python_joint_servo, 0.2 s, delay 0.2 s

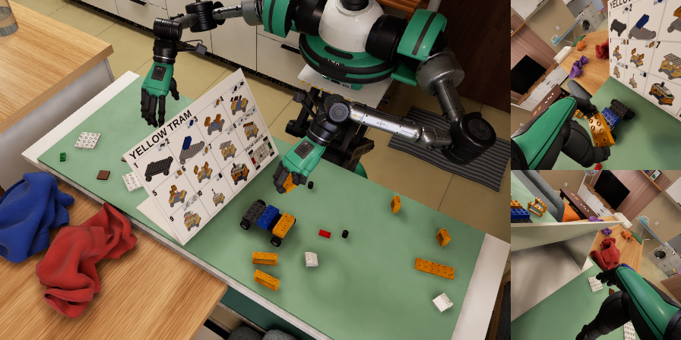R joints 30 68 -2 116 70 -81 12, 496 -342 184, 0 -1 -100, 97 24 -1, 96, tips 15 -12 123, 21 106 124, 4 106 125, -13 107 122, -28 104 102. L joints 84 45 -68 115 58 -80 49, 516 76 170, -1 0 -100, -95 31 1, 57, tips 16 -12 124, 24 -84 125, 7 -84 125, -10 -43 56, -22 -42 51. Torso joints 217. Base. Camera 1113 334 1017, -53 -33 -78, -53 85 0
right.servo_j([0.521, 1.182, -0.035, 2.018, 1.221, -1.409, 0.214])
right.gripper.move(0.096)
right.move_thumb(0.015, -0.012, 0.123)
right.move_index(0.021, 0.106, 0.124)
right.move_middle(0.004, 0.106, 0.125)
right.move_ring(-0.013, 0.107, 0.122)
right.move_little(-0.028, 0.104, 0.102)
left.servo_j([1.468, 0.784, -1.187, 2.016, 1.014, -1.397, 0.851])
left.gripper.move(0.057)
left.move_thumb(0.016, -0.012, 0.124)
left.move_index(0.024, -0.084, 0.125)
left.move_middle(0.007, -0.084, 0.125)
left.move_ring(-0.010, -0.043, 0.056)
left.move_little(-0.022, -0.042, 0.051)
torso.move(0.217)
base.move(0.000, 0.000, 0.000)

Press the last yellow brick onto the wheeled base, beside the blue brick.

right.servo_j([0.518, 1.180, -0.035, 2.018, 1.220, -1.407, 0.214])
left.servo_j([1.744, 0.521, -1.417, 1.741, 1.049, -1.421, 1.113])
left.gripper.move(0.043)
left.move_thumb(0.019, -0.048, 0.115)
left.move_index(0.023, -0.066, 0.123)
left.move_middle(0.006, -0.067, 0.122)
left.move_little(-0.021, -0.041, 0.052)
